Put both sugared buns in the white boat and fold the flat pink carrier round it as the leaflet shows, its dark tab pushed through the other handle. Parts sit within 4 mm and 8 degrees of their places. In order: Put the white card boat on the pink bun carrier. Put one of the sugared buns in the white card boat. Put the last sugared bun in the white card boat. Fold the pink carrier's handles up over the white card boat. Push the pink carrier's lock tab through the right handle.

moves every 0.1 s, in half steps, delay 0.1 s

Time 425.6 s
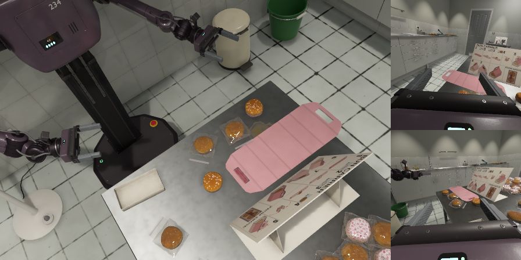C557 R380727391598507517517496402110e258665383 L498723477584507445445499416110e375685540

hold
B500502500
R499500503 B501508499
L501500502 B502516499
B503524498
R506498504 B504532498
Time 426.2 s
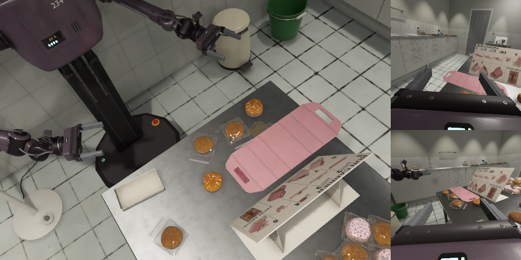C557 R385728394598507516517496401110e263665386 L503723479583507445445499416110e381685543

B505539497
B506545497
B507551496
B507556496
B508559495
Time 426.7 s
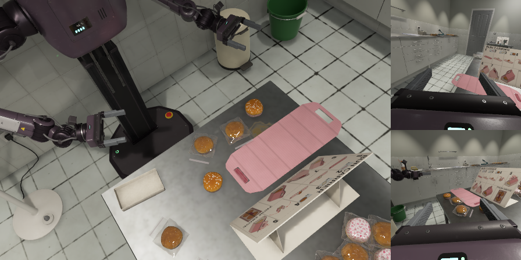C557 R406727407599507515515496401110e285665401 L526723490583507444444499417110e404685556

B508562495
B508565495
B508566495
B509566495
B509565495
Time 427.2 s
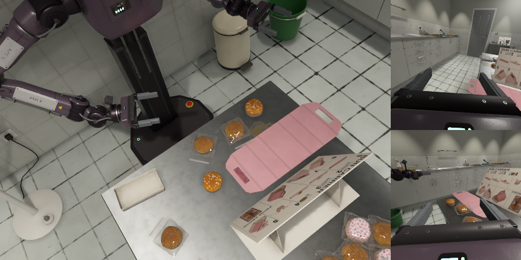C557 R436727424599507513513496401110e314665420 L557723505582507443442499418110e437685573

B508564496
B507561496
B507556496
B507552496
B506547496
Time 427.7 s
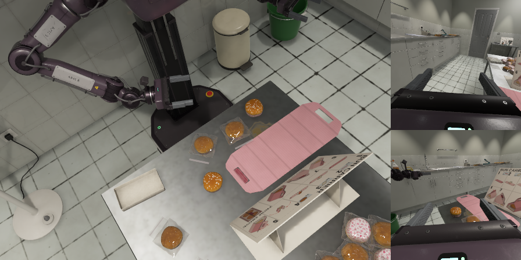C557 R464727439599507511512496401110e342665437 L586723519581507441441499419110e467685588

B505541497
B505534497
B504526498
B502519499
B501511499
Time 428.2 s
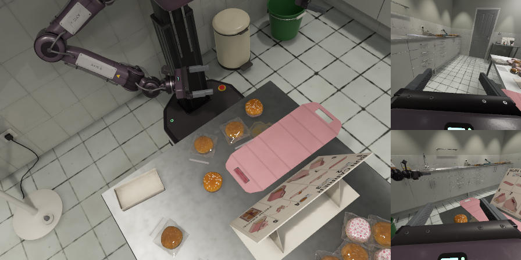C557 R479727447599507510511496401110e357665446 L602723525580507440440499420110e483685596

hold
hold
hold
hold
hold
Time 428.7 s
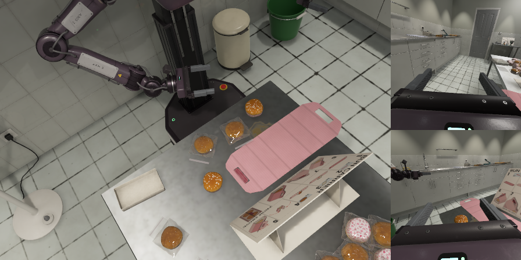C557 R479728447599507510511496401110e357665446 L602723525580507440440499420110e484685596

R496498495503506501500 L493500495501500502500
R488498484507512501500 L481500483504502503500
R473500466512524503500 L462502463510504506500
R462500449520536506500 L444502445513508509500
R453502440525544506500 L433504435515508513500
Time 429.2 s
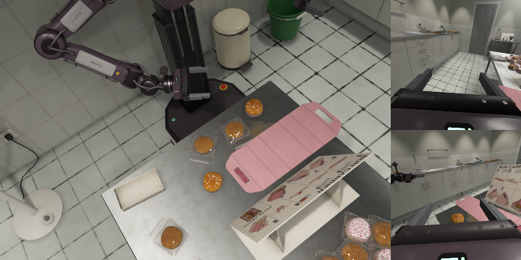C557 R474728440599510494493506400110e355661448 L595723517577515439438501422110e481683597

R448504434525550506500 L428506428516508515500
R447506432528550507500 L426508429518510514500e477496489
R448508434528550507500 L426512429518510514500e480502485
R447510437526548508500 L430512427515510513500e521502512
R449512440525548506500 L435510429515510513500e597500549
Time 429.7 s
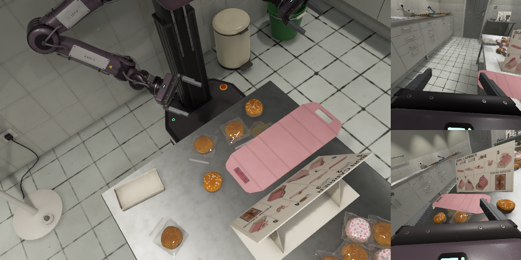C557 R460730422586523455450528418110e353656448 L575726497569534436431505428110e479682596

R453512443523546507500 L436512436515508513500e662506555
R452512447523544507500 L437516437515508513500e698520524
R454512451522540505500 L442516444512508512500e694526484
R462512458518534505500 L451512455511506510500e664526454
R467510465515530504500 L457510461511504508500e637524434
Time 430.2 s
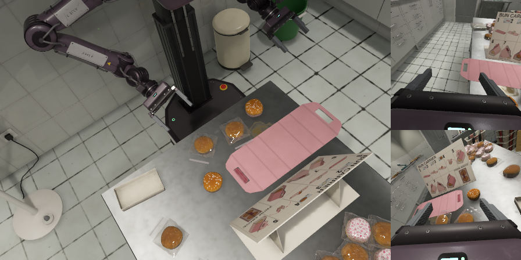C557 R447733408563539432422539450110e353653447 L558729480560549437425506434110e525686599

R467508469515528504500 L458508463511504508500e624522416
R469508473513524505500 L461508465510504506500e610518405
R472508474512524503500 L463510469508504507500e594512399
R472506474512524503500 L465510468508504507500e579506393
R471506476513524505500 L464508466508504507500e566502388
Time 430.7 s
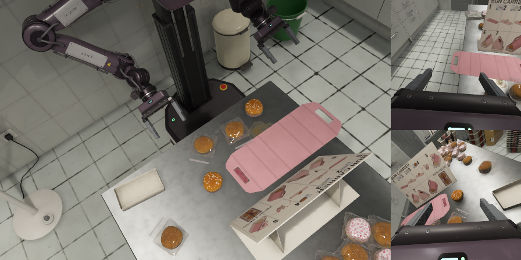C557 R439736399544550425412541476110e353651445 L548732471554558439423506437110e554691573

R463512469516530506500 L455512457511506510500e546504384
R452518456523540507500 L438518441515510513500e521512386
R448520452525542506500 L431518435515510513500e498518394
R451516457523540507500 L436514440515508513500e488516406
R453516463522538505500 L439512447514508511500e483508415
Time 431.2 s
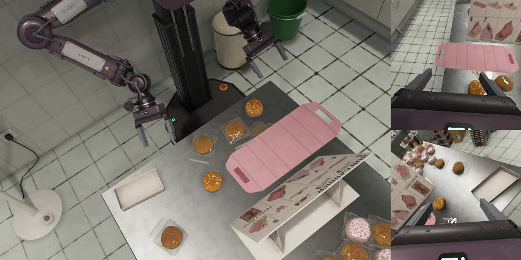C557 R427741387515567427408537515110e356643439 L533737455544571444418506443110e558694544

R455514466520538506500 L439510452513506509500e483510428
R456514468519536507500 L443510454511506510500e472516460
R456514468520536506500 L443512454512506512500e456530488
R453516467522540505500 L441514451514508511500e437542499
R452518465523542507500 L439516447514508511500e421544498
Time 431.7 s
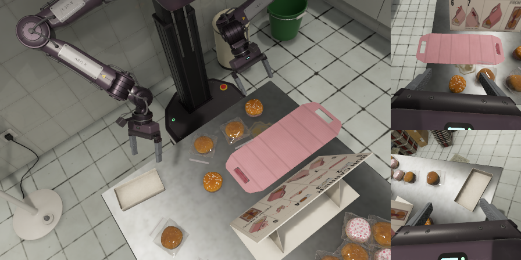C557 R415745376487579440419527553110e356652441 L517741441534581452414505449110e549699532

R450524464526544508500 L433522444515508513500e410544492
R450528464529548506500 L428526439516510515500e403538482
R453530467529546506500 L431528440514510515500e405528473
R462528472525542506500 L437528444513508514500e414514468
R475522481518532505500e570526457 L452520461510506511500e438506472
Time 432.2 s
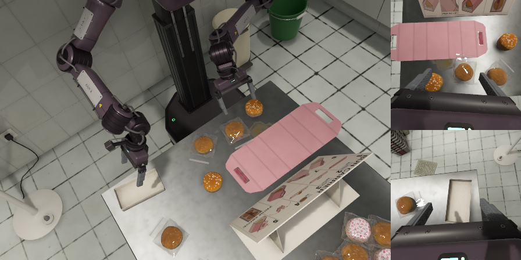C557 R401752366463588472448506585110e374681440 L499748424521590463410502456110e526707524

R487512491512518503500e543502464 L472512478506504508500
R494502501505508502500e521496479 L488506494
R500498504
L499498503
R501498502500500500500
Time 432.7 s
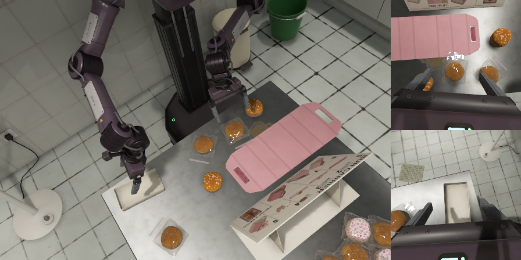C557 R399754364460589480456500590110e380681435 L495750421517592465409500458110e521707522

hold
hold
R502506504e504508498 L501506502e499508498
R500520504e504522498 L502520504e499522498
R500536504e504536498 L502536504e497536499
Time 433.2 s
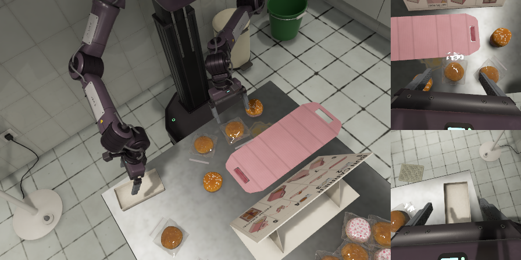C557 R399756364460589480456500590110e380683435 L495752420517592465409500458110e521709522

R499546503e504542498 L499546503e496542500
R501548502e502542499 L499550503e496542500
R501542502e504540498 L501544502e497540499
R499530503e503540496 L501532502e498540496
R499514503e503532496 L501516502e500532496
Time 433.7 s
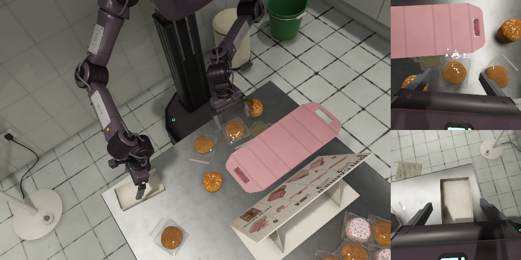C557 R399769364459589480456500590110e380695435 L495765420517592465409500458110e520720523

R501502502
hold
R502498504
hold
hold
L501502502
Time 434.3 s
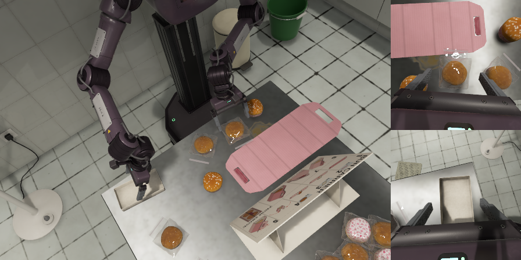C557 R399769364460589480456500590110e380697435 L495765420517592465409500458110e521722522

L501508502
L503518501
L504530500498498501500
L504538500
L501540502
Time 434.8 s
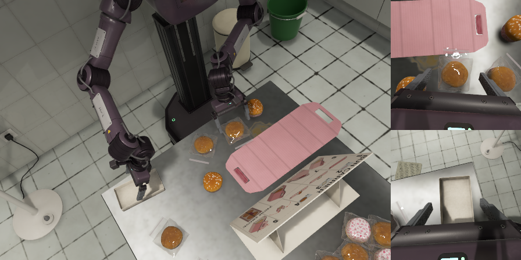C557 R399769364460589480456500590110e380697435 L496771420517592465410500457110e519723523

L501536502
L502532504
L502524504
L501514502
L501506502
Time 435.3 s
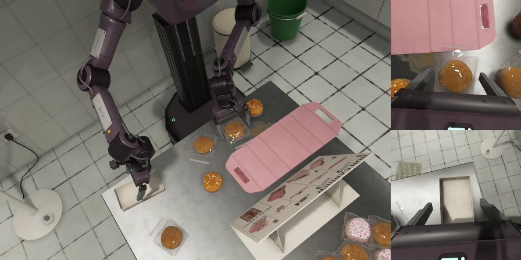C557 R399769364460589480456500590110e380697435 L496779420517592464410500457110e518723524

hold
hold
L499500503500498500497
hold
L501498502
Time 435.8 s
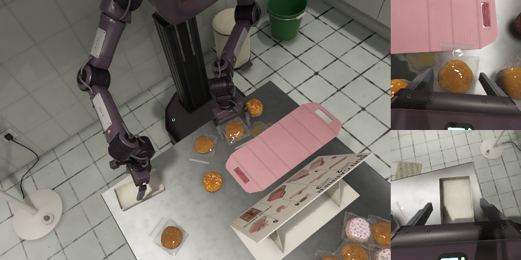C557 R399769364460589480456500590110e380697435 L496780420517592465410500456110e518723524

hold
L501498502500500500497
hold
L501498502500500500497
hold
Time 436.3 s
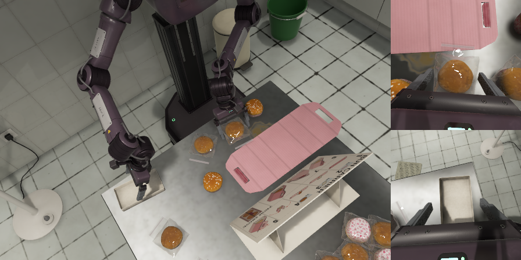C557 R399769364460589480456500590110e380697435 L496780420517592465410500456102e518723524

L501498502500500500497
hold
L499498503498500501497
hold
L502498504500500500497
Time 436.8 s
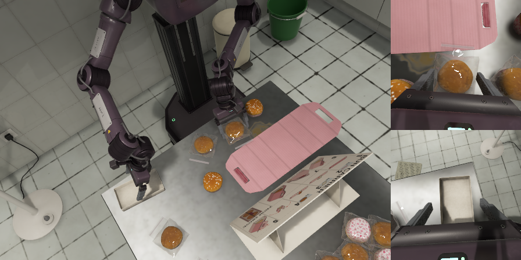C557 R399769364460589480456500590110e380697435 L496780420517592465410499456096e518723524

hold
L501500502500500500497
hold
L499498503500500500497
hold
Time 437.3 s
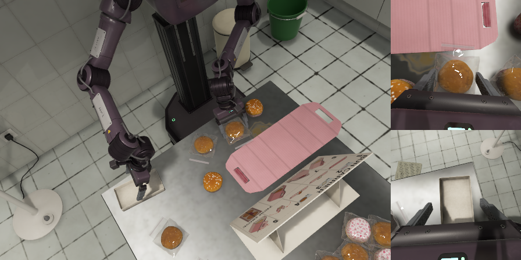C557 R399770364460589480456500590110e380697435 L496780420517592465410500456087e518723524

L501498502500500500497
hold
L501498502499500498497
hold
L501498502500500500497
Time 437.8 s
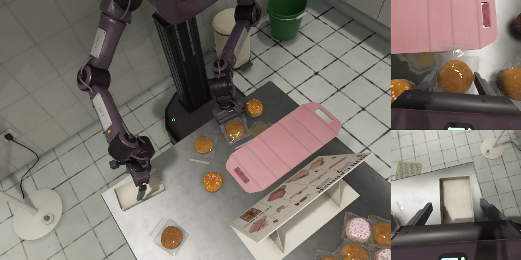C557 R399770364460589480456500590110e380697435 L496780420518592465410500456081e518723523

hold
L499498503498500501497
hold
L501500502500500500497
hold
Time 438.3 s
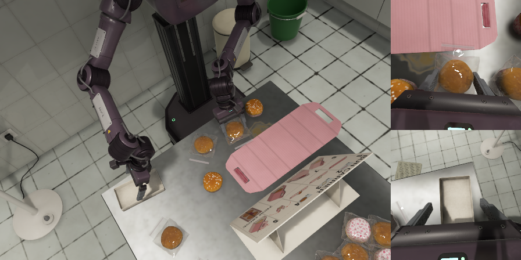C557 R399769364460589480456500590110e380697435 L496780420517592465410500456072e518723524

L501498502500500500497
hold
L500498504500500500497
hold
L501498502500500500497
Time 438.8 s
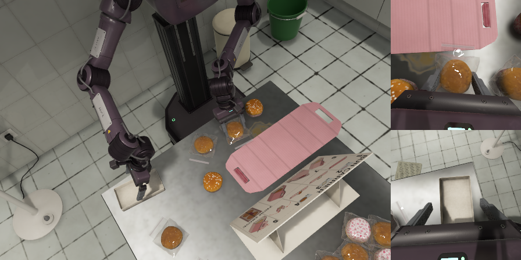C557 R399769364460589480456500590110e380697435 L496780420517592465410500456067e518723524

hold
L501498502500500500497
hold
L501498502498500501497
hold
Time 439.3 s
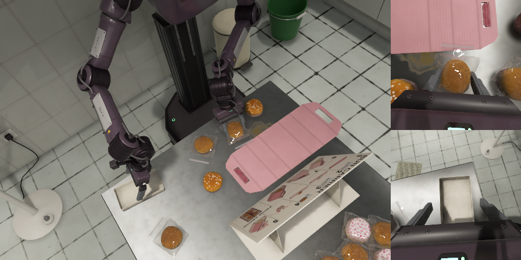C557 R399770364460589480456500590110e380697435 L496780420517592465410500456061e518723524

L499500503500500500497
hold
L501498502500500500497
hold
L501498502500500500497
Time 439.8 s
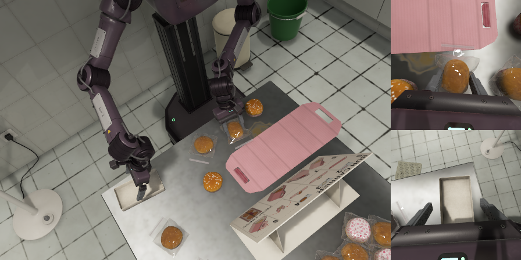C557 R399770364460589480456500590110e380697435 L496780420517592465410500456057e518723524

hold
L499500503500500500497
hold
L501498502500500500497
hold
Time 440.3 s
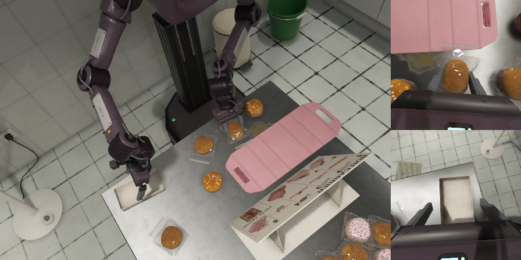C557 R399769364460589480456500590110e380697435 L496780420517592465410500456052e518723523

L501498502498500501497
hold
L502500504500500500497
hold
hold
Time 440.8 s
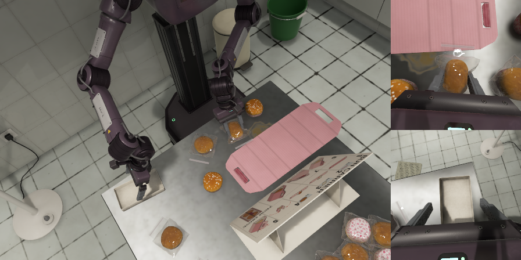C557 R399770364460589480456500590110e380697435 L496780420517592465410500456049e518723524

hold
L499498503
hold
L500498504
Le491500500
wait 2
L501498502
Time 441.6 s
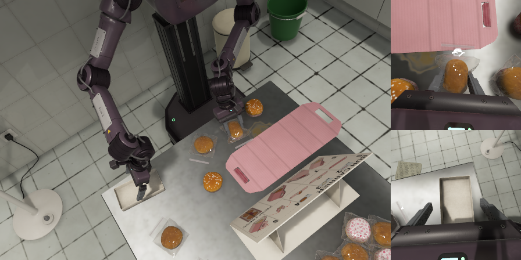C557 R399770364460589480456500590110e380697435 L496780420517592465410500456049e517723524

hold
L501498502500500500506
L497498504
L495498507500498500508
L491498513500496500500
L490498520500494500500
L487498524500492500500
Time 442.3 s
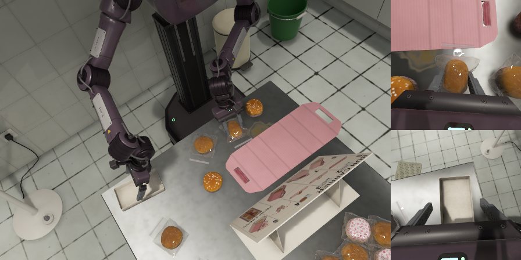C557 R399770364460589480456500590110e380697435 L495780422518592465411500454058e518723525

L489498523500492500500
L489498519499494498500
L491500513499496498540
L497500508500498500540
L502500504498498501528
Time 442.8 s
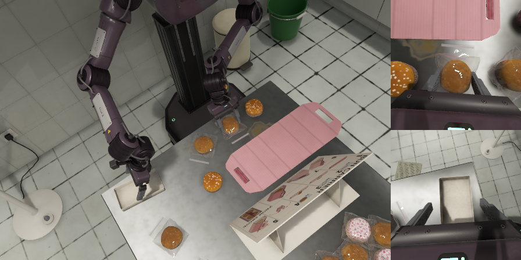C557 R399769364460589480456500590110e380697435 L492780426520592466414500449079e519723525

hold
L499498503500500500500
hold
hold
hold
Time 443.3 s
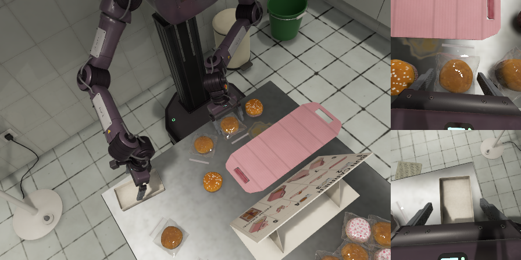C557 R399770364460589480456500590110e380697435 L492780426520592466414500449100e519723525

R499502503 L501492502
R502508504500502500500 L501482502
R502520504 L505464502
R504530503500502500500 L513448505500500500510
R504536503498502501500 L536446509
R504536503498502501500 L557450512501500502500
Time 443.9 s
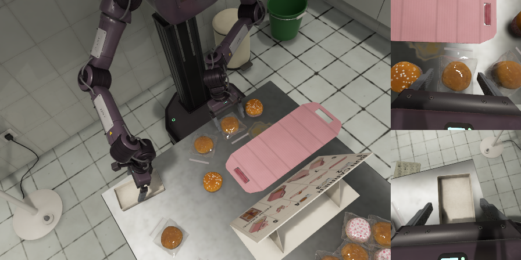C557 R399775364459589481457500591110e381698435 L494771427520592466414500449100e524723526

R502532504 L578460515
R499526503 L591468518503502501500
R499516503 L598474519
R500508504500500500481 L600478518
R502502504 L601482520
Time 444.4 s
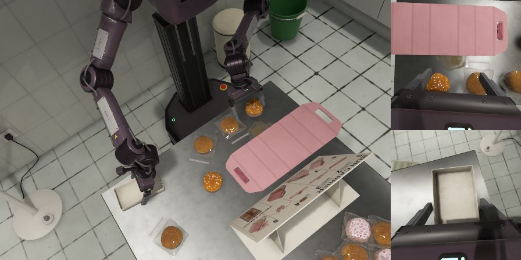C557 R399783364459589481458500591110e382699436 L517762431519593467413500450110e527724537

L601484520503500501500
L603486519
L602488518
L603492519500500500500e483502493
L601494520e490500480
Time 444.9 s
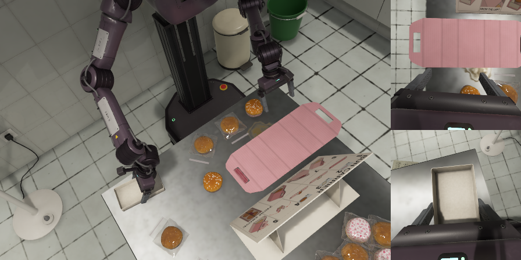C557 R400783364459589481458500591094e382699436 L545758436518593468413500450110e520726540

L612496526503502501500e494498469
L607500524e501496462
L600502518e518492460
L600504518e534490464
L595508518e543486470
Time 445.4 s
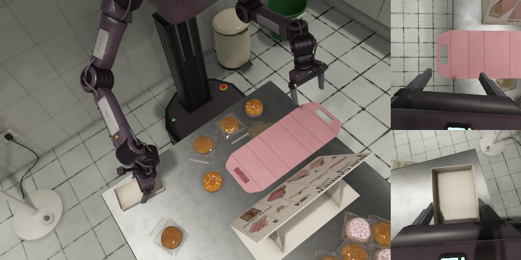C557 R400783364459589481458500591094e382699436 L573759441517594469413500451110e522724532

L586512518503500501500
R499492503 L560510513
R499486503 L533506509
R499474503 L514502506
R499464503
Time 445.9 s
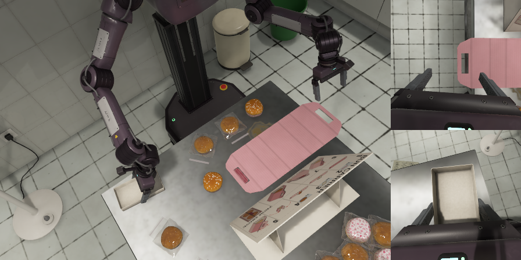C557 R400782364459589481458500591094e381699436 L590761444516594471413500451110e529722528

R499458503
R501460502
R500470500
R501482502
hold
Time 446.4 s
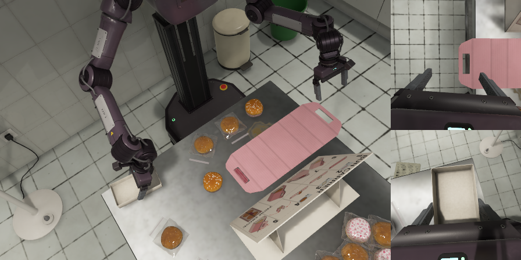C557 R399773364459589481458500591094e381698435 L590761444517594470413500451110e529722529

hold
hold
hold
R500496504
hold
R500496504
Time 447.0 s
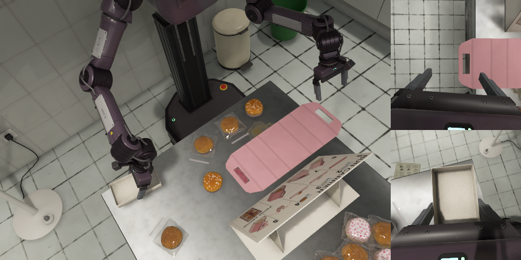C557 R400772364459589481458500591094e381698435 L590761444517594471413500451110e529722529

R500496504
hold
hold
R512494506500496500500
R526490508499492498500
R542486509497486499500e497470475 L501500502
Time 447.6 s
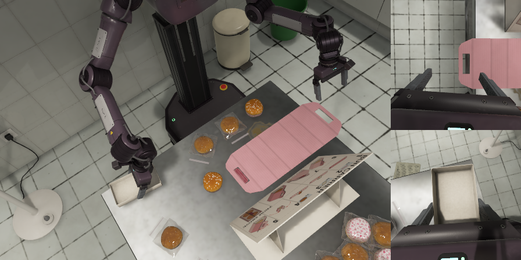C557 R401771365459589480456500590094e381698435 L590761444517594471413500451110e529722529

R552484515500482500500e494442456
R555482518501480502500e501444455
R575482522500474500500e515454457
R593480526502466499500e527462458
R602480528502464499500e537470462
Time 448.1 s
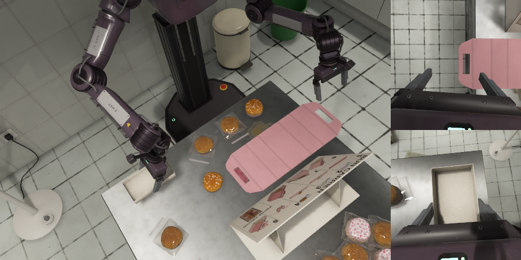C557 R418767369464589472438500579094e383684424 L590762444517594471413500451110e529722529

R605482529500464500500e545480465
R608484530500462500500e551488469
R608488530500462500500e557490470
R608490530500464500500e564486471
R608490530500464500500e568480472 L499498503
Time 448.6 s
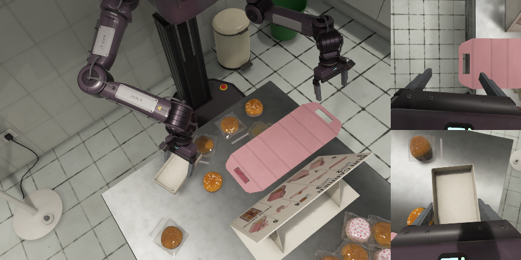C557 R448764377476589461415500552094e396680415 L590762444517594471413500451110e529722529

R608492530502462499500e571474472
R608494530502462499500e575472475
R608494530499464498500e573484485
R608494530499464498500e571498495
R606498531500464500500
